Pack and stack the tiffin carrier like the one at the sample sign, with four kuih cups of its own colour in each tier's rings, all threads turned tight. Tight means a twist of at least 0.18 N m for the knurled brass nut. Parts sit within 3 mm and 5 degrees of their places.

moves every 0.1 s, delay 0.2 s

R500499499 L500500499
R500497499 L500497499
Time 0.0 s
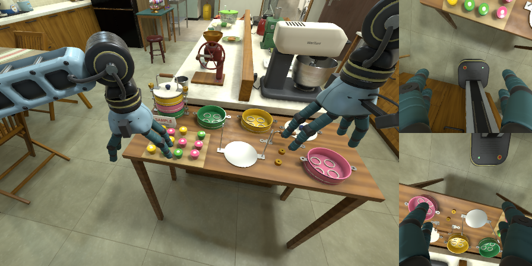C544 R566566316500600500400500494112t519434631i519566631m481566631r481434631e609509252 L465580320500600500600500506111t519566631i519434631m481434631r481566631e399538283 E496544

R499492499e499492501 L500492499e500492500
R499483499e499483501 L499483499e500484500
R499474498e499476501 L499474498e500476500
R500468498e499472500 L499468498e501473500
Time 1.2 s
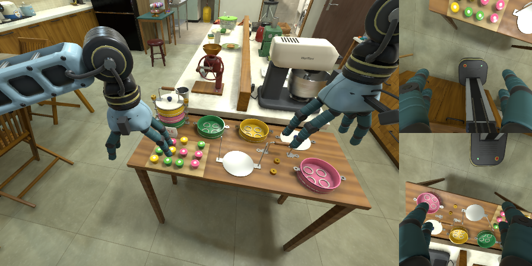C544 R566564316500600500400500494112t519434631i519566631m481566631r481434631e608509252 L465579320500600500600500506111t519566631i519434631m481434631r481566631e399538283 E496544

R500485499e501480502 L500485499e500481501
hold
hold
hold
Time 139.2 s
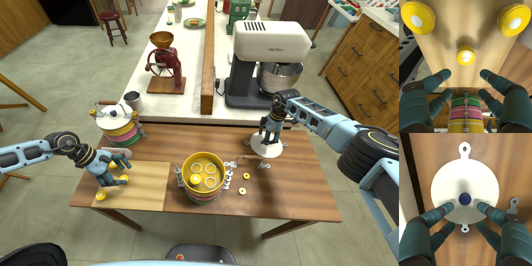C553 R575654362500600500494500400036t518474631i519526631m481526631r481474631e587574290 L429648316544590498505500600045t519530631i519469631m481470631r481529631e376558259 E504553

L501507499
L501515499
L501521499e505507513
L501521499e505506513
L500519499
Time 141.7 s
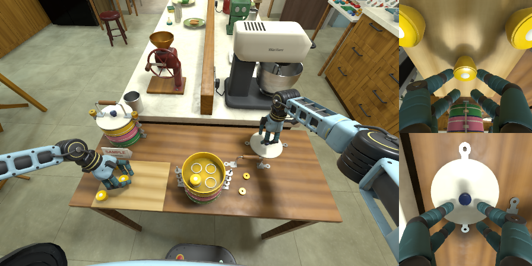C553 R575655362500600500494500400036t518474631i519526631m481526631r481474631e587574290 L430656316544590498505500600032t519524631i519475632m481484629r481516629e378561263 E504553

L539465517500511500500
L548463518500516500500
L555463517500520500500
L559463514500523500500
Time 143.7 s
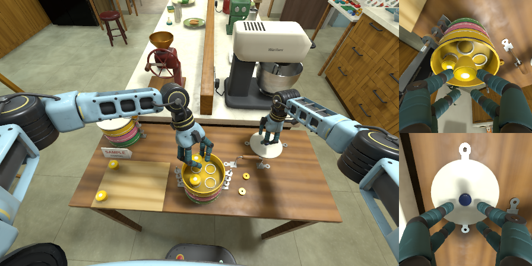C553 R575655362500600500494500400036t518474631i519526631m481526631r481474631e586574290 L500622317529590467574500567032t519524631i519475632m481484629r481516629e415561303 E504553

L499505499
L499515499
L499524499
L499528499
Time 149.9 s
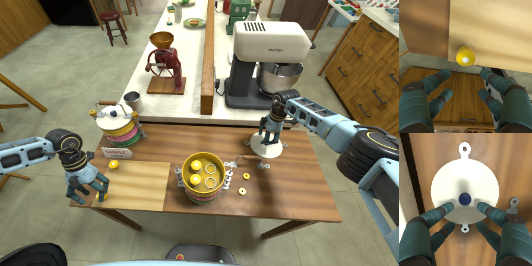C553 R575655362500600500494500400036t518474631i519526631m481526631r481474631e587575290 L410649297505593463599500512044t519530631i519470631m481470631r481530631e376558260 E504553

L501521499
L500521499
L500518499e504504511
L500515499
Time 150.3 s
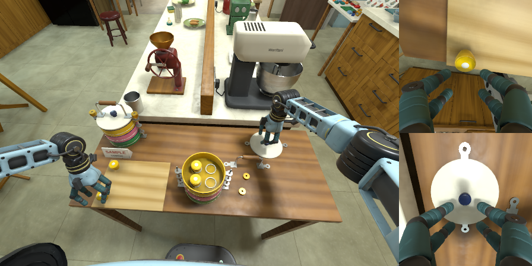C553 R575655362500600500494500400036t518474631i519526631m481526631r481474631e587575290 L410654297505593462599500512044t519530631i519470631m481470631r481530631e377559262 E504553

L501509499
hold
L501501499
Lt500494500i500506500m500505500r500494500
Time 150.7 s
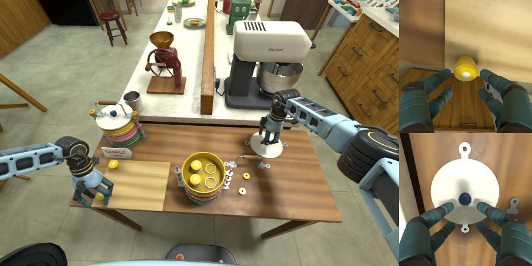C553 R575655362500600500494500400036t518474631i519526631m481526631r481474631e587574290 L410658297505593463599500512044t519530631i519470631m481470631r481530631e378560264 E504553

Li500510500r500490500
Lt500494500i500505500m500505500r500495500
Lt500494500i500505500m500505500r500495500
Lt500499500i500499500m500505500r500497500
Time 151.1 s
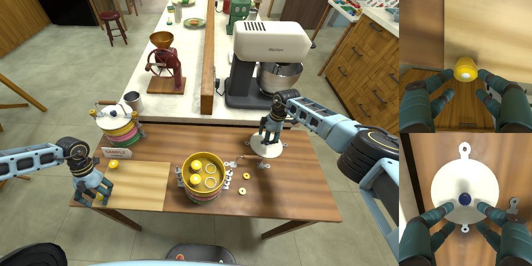C553 R575654362500600500494500400036t518474631i519526631m481526631r481474631e587574290 L410658297505593463599500512036t519526631i519474631m481473631r481526631e378560264 E504553

Lt500497499i500505499m500503499r500497499
Lt500494498i500511497m500507498r500493498
hold
Lt500493498i500512497m500506498r500494498
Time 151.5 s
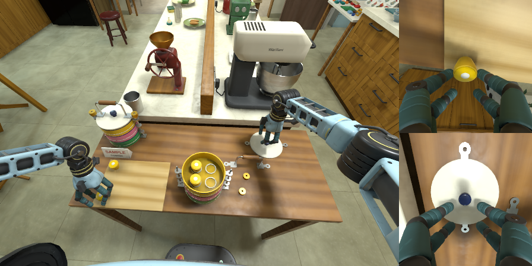C553 R575655362500600500494500400036t518474631i519526631m481526631r481474631e587574290 L410658297505593463599500512033t519524632i519474632m481479631r481521631e378560264 E504553

Li500511497m500503499r500496499
hold
hold
L504489498
L508478497
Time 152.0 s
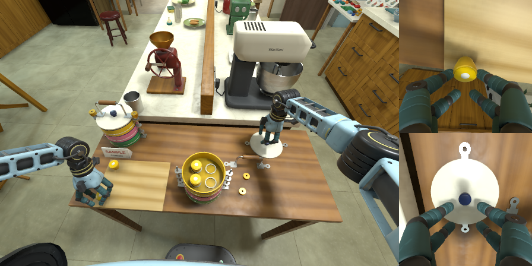C553 R575655362500600500494500400036t518474631i519526631m481526631r481474631e587574290 L410658297505593463599500512032t519524631i519475631m481484629r481514629e378560264 E504553

L519469496500501501500
L530466494500502501500
L543465493500507500500
L552464494500511500500
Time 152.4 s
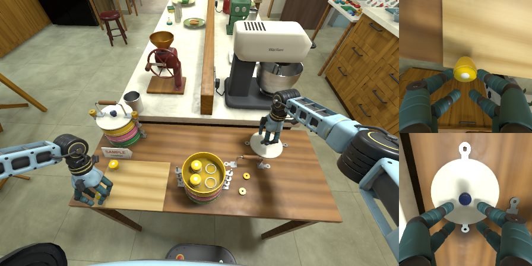C553 R575655362500600500494500400036t518474631i519526631m481526631r481474631e587574290 L412653297504593463599500511032t519524631i519475631m481484629r481513629e377559262 E504553

L560465495499515500500
L564466497499517500500
L567468500499518500500
L568470502500519499500e533503553
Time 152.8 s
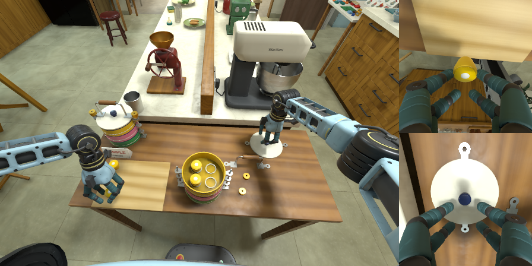C553 R575654362500600500494500400036t518474631i519526631m481526631r481474631e587574291 L427641295500593463600500501032t519524631i519475631m481484629r481513629e378558266 E504553

L568473505500519499500
L569475507500519499500
L569477511500519500500
L570479513500519500500
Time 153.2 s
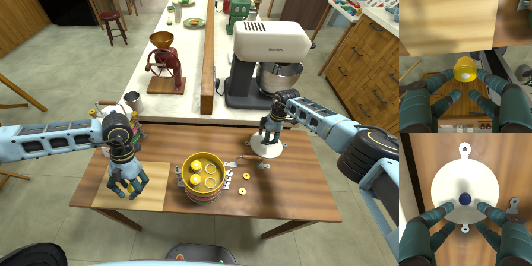C553 R575655362500600500494500400036t518474631i519526631m481526631r481474631e587575290 L449632296492593464598500480032t519524631i519475631m481485629r481513629e388560282 E504553

L570482516500519499500
L570485519500519499500
L568487522500518499500
L566490524500517499500
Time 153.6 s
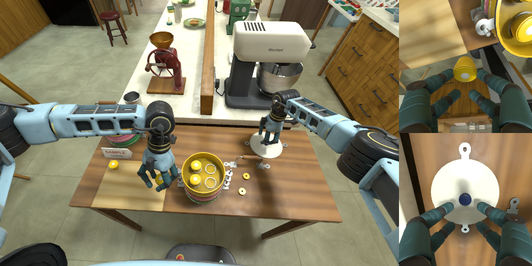C553 R575655362500600500494500400036t518474631i519526631m481526631r481474631e586575290 L472625300484593466591501459032t519524631i519475631m481485629r481513629e408561299 E504553

L562494525500513499500
L556498525500509499500
L547502524501505499500
L537506521
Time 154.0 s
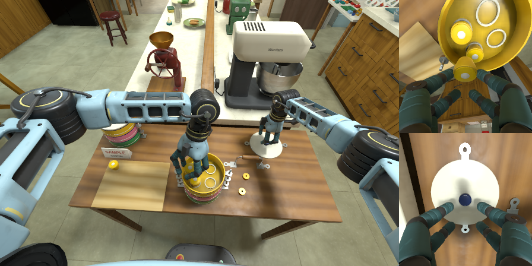C553 R575655362500600500494500400036t518474631i519526631m481526631r481474631e586575290 L491622307478592468582500443032t519524631i519475631m481485629r481513629e432561308 E504553

L523506514
hold
L501502503501500499500
hold
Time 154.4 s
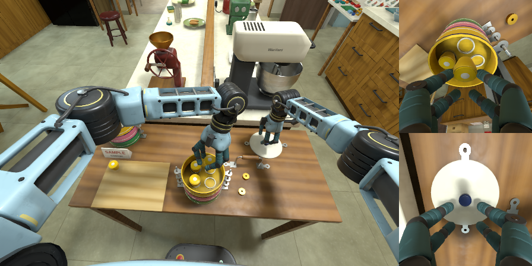C553 R575655362500600500494500400036t518474631i519526631m481526631r481474631e586575290 L507622315476592470578500438032t519524631i519475631m481485629r481513629e448561308 E504553

L498500500
hold
L499505499
L499516499
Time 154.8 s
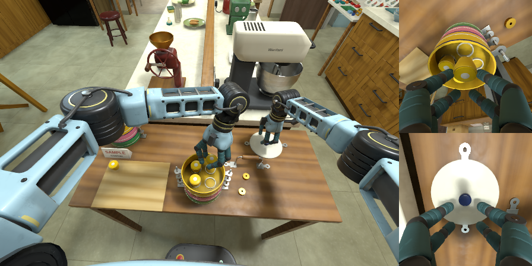C553 R575655362500600500494500400036t518474631i519526631m481526631r481474631e586575290 L508623316477593470578500438032t519524631i519475631m481485629r481513629e449562308 E504553

L499524498
L499527499
L498525498501500500500
L498521499
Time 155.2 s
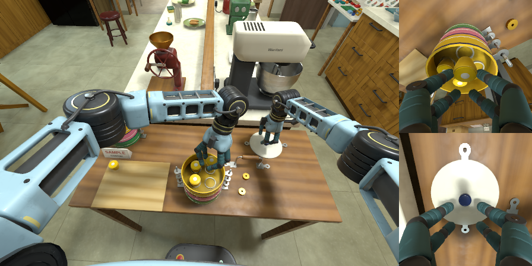C553 R575655362500600500494500400036t518474631i519526631m481526631r481474631e586575290 L508627316477593470579500438032t519524631i519475631m481485629r481513629e450563307 E504553

L499515498t500497499i500506499
Lt500501500i500501500
L499503499t500502500i500498500m500498500r500502500
Lt500504500i500496500m500495500r500505500
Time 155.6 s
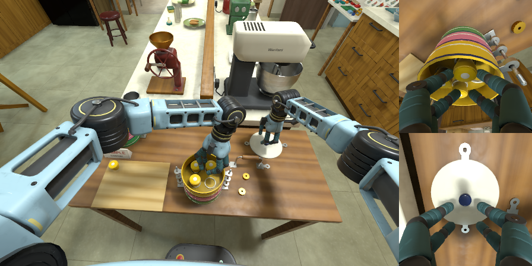C553 R575655362500600500494500400036t518474631i519526631m481526631r481474631e586575290 L508635316476593471579500438032t519524631i519475631m481485629r481513629e451567306 E504553

Lt500506500i500493500m500489501r500512501
Li500495500m500489502r500513502
Lt500502500i500498500m500491502r500511502
Lm500494501
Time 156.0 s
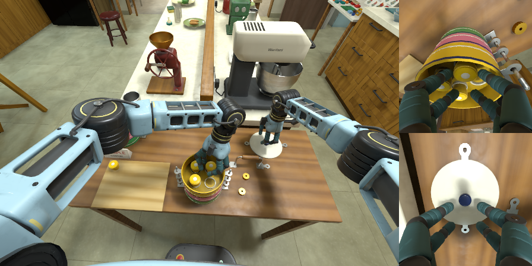C553 R575655362500600500494500400036t518474631i519526631m481526631r481474631e586575290 L508636316477593471579500438040t519528631i519471631m481480629r481518629e451567306 E504553

Li500501500r500504501
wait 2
Lr500501500
hold
L497500499
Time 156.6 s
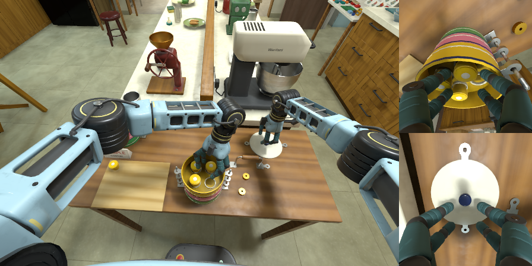C553 R575655362500600500494500400036t518474631i519526631m481526631r481474631e586575290 L508636316477593471579500438044t519530631i519470631m481470631r481529631e451567306 E504553

hold
hold
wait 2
L498488499
L495477501
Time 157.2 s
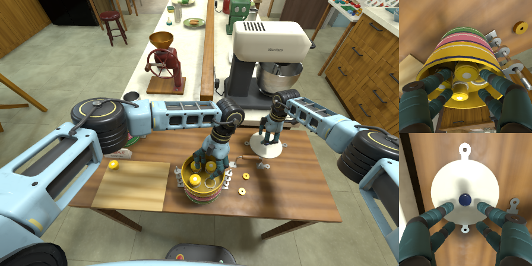C553 R575655362500600500494500400036t518474631i519526631m481526631r481474631e586575290 L508636316477593471579500438044t519530631i519470631m481470631r481530631e450567306 E504553

L485470506
L473472513
L458479519499501500500
L446488523499502500500
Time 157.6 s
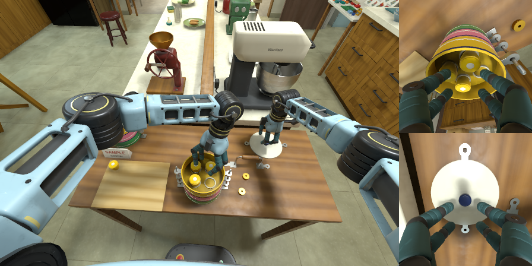C553 R575655362500600500494500400036t518474631i519526631m481526631r481474631e586575290 L505629317477593471578500438044t519530631i519470631m481470631r481530631e448564307 E504553

L437497524498503501500
L433504522498504501500
L431509520498504502500
L430511517499505502500
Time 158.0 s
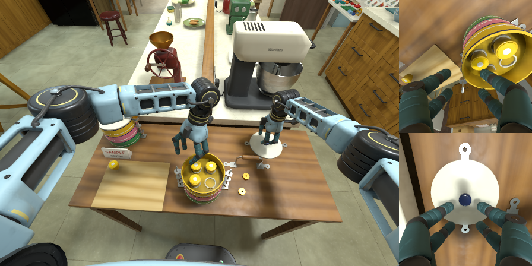C553 R575655362500600500494500400036t518474631i519526631m481526631r481474631e586575290 L488625325476593470577500436044t519530631i519470631m481470631r481530631e435561308 E504553

L430514514499505502500
L429516512499505502500
L429517509499504502500e464498486
L429518506499504502500
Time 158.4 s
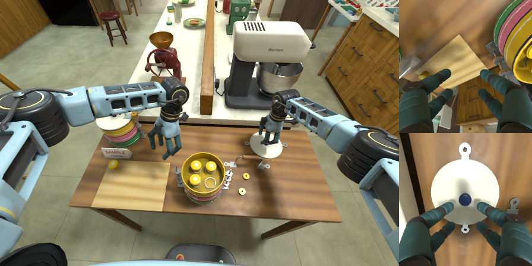C553 R575655362500600500494500400036t518474631i519526631m481526631r481474631e586575290 L466629331473592470574500432044t519530631i519470631m481470631r481530631e421561305 E504553

L430519503499504501500
L430519501499504501500
L431520498499504502500
R500499498 L432521495499504502500
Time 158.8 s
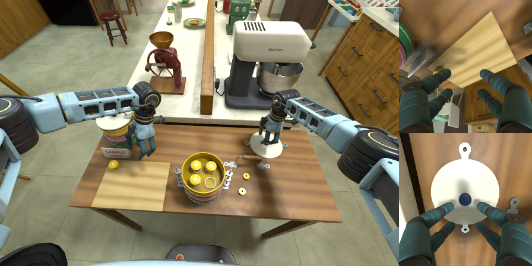C553 R575655362500600500494500400036t518474631i519526631m481526631r481474631e587574290 L442635334471591470571499429044t519530631i519470631m481470631r481530631e408560300 E504553

L437521493
L442520491500503501500
L451519491
L461517491
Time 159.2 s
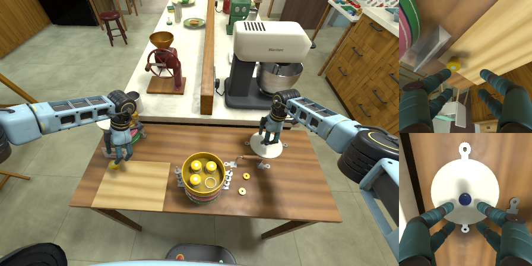C553 R575655362500600500494500400036t518474631i519526631m481526631r481474631e587574290 L420643333469590470568499427044t519530631i519470631m481470631r481530631e399561293 E504553

L475512493
hold
hold
hold
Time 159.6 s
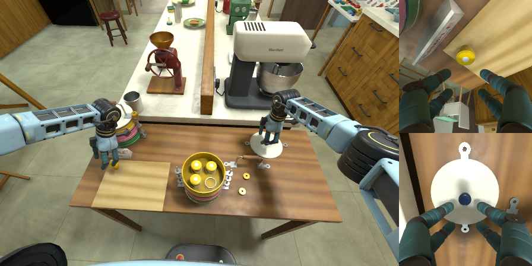C553 R575655362500600500494500400036t518474631i519526631m481526631r481474631e587575290 L408648331468590471567500426044t519530631i519470631m481470631r481530631e393562288 E504553

hold
hold
hold
L501499499
L502499499
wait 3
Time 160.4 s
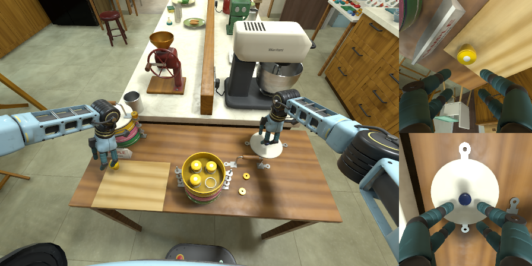C553 R575655362500600500494500400036t518474631i519526631m481526631r481474631e587575290 L408648331468590471567500426044t519530631i519470631m481470631r481530631e393562287 E504553

hold
L501507498
L501515498
L501521498
L501521498
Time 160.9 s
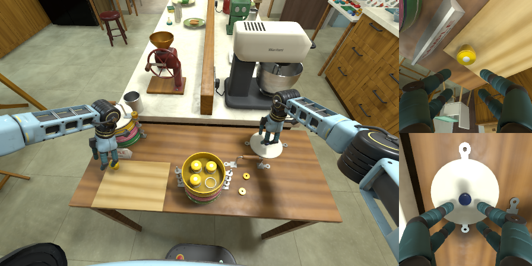C553 R575655362500600500494500400036t518474631i519526631m481526631r481474631e587574290 L408649331468590471567500426044t519530631i519470631m481470631r481530631e393562287 E504553

L501519498500500500500
L500515499
hold
L500504499
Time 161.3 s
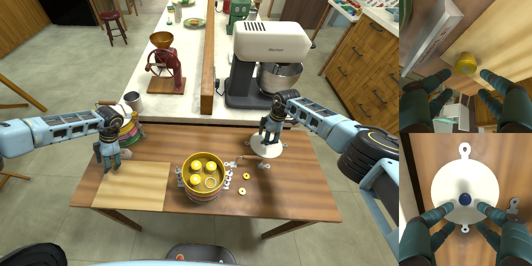C553 R575655362500600500494500400036t518474631i519526631m481526631r481474631e587575290 L408656330468590471567500426044t519530631i519470631m481470631r481530631e395566289 E504553

hold
Lt500494500i500506500m500504500r500495500
Lt500490500
Lt500495500m500504500r500495500
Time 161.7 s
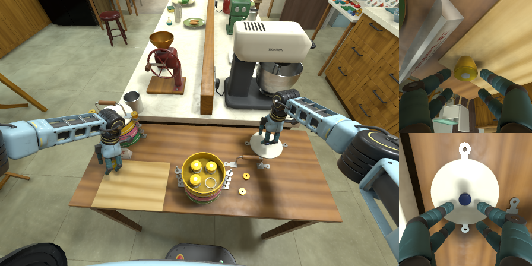C553 R575655362500600500494500400036t518474631i519526631m481526631r481474631e587574290 L408658331468590471567500426044t519530631i519470631m481470631r481530631e396567289 E504553

Lt500495500i500506499m500504500r500495500
Lt500501500i500501499m500504500r500495500
Lm500504500
Lt500498499i500502499m500500501r500499500
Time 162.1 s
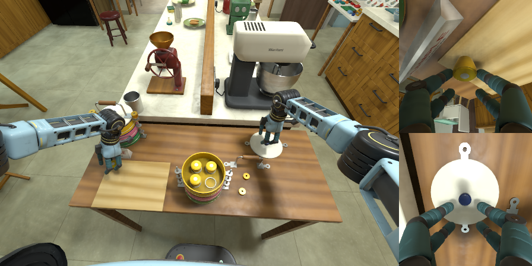C553 R575655362500600500494500400036t518474631i519526631m481526631r481474631e587575290 L408658330468590471567500426034t519524631i519474632m481475631r481525631e396567289 E504553

Lt500493498i500508498m500504499r500495498
Lt500492498i500510498m500507498r500493498
Li500511498
hold
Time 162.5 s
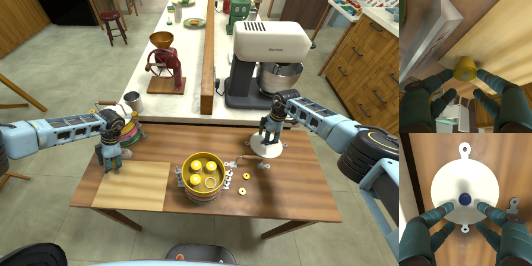C553 R575655362500600500494500400036t518474631i519526631m481526631r481474631e587575290 L408658330468590471567500426033t519524631i519474631m481477631r481521631e396567289 E504553

Li500510498
hold
hold
L502488499
L504477499
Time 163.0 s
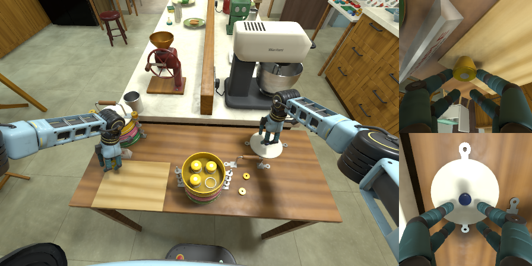C553 R575655362500600500494500400036t518474631i519526631m481526631r481474631e587575290 L408658330468590471567500426032t519523631i519474631m481484629r481515629e396567289 E504553

L513466501500502500500
L523462502500505500500
L536461503500512500500e507484511
L547462502500519500500
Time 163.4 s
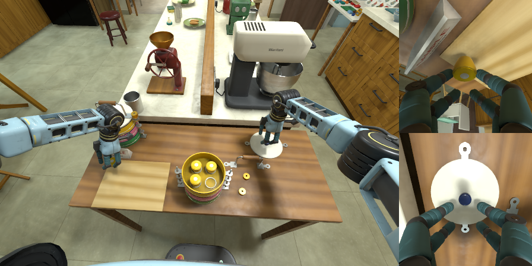C553 R575655362500600500494500400036t518474631i519526631m481526631r481474631e587574290 L410653331468590471566500425032t519523631i519474631m481484629r481515629e395564288 E504553

L555464501500526501500
L559467500499530501500
L561471498499533500500
L562474495499533500500
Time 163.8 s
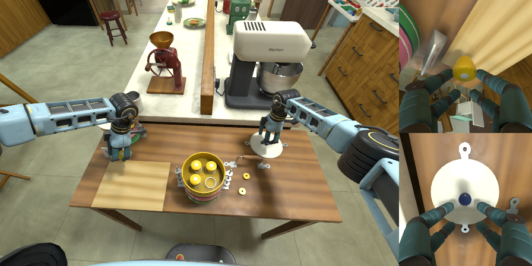C553 R575655362500600500494500400036t518474631i519526631m481526631r481474631e587574290 L426639332462590480548500412032t519523631i519474631m481484629r481515629e397559292 E504553

L563475493500534500500
L563477491500534500500
L564478489500534500500
L564480486499533500500
